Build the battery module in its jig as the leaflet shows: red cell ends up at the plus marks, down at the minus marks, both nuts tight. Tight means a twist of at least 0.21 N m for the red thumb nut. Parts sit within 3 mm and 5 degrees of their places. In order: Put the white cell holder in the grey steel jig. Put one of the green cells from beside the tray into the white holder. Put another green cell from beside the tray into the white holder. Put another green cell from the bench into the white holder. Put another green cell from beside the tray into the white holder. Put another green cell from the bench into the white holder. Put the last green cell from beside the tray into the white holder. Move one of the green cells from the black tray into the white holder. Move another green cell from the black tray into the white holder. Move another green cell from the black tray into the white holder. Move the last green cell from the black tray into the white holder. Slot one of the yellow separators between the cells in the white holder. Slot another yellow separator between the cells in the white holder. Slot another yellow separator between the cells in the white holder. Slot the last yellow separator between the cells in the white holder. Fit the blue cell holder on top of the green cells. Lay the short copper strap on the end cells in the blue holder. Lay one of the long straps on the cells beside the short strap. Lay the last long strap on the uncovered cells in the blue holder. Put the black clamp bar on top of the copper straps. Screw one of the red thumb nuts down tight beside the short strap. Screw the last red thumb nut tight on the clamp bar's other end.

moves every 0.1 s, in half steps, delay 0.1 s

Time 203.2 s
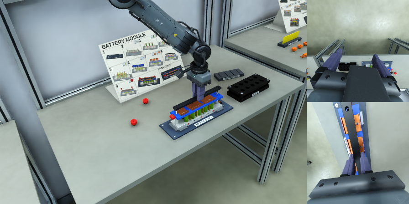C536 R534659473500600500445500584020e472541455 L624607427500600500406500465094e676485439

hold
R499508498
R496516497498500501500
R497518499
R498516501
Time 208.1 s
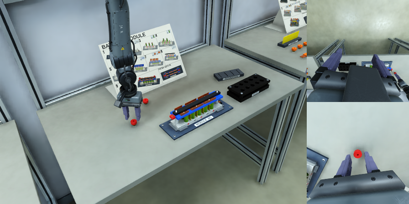C536 R463677466500600500402500521041e471533452 L624607427500600500406500465094e676485439

R500530500
R500526500
R502518499
R500510500
hold
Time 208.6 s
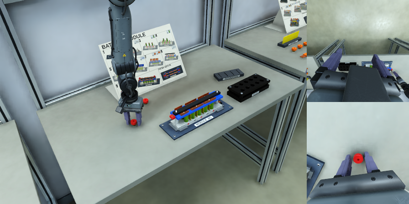C536 R464684466500600500402500521041e471539455 L624607427500600500407500465094e676485439

hold
hold
R500500500500500500460
R500502500
hold
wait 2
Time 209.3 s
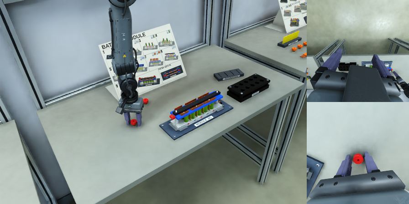C536 R464685466500600500402500521034e471540456 L624607427500600500406500465094e676485439

hold
hold
R500496500
R502480499500498500500
R508460498500496500500
R529448495500490500500
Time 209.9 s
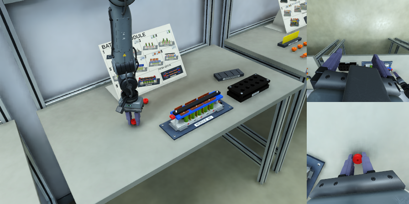C536 R464683466500600500402500521026e471538455 L624607427500600500406500465094e676485439

R551444490500482500500
R570442488500474500500
R582440486500470500500
R588440484500468500500
R588440484501468497500
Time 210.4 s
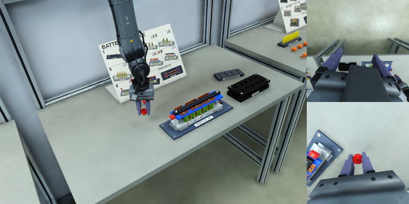C536 R479667463499600500400499501026e471524446 L624607427500600500406500465094e676485439

R588438484501468497500
R586440484500468500500
R578448486500472500500
R566458490502476499500
R547482492502482499500
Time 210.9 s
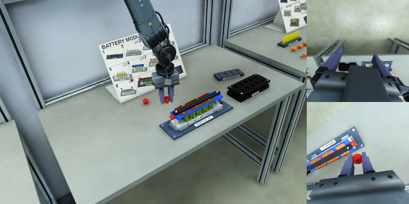C536 R503650459499600500404500471026e473512439 L624607427500600500406500465094e676485439

R530508494500488500500
R515530499
R504538498
R502530499
R500518500
